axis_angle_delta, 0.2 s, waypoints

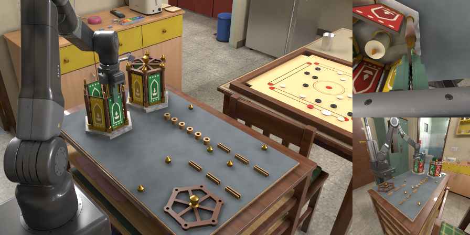R 459 271 165, 0 -2 -100, -1 -100 2, 3. Base. Camera -136 -717 830, 57 61 -55, 74 -68 0

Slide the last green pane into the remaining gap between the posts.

position: 0.0 0.0 -0.2; rotation: 0.99 0.15 0.09 0.1; gripper: 3.2
base: 0.0 0.0 0.0
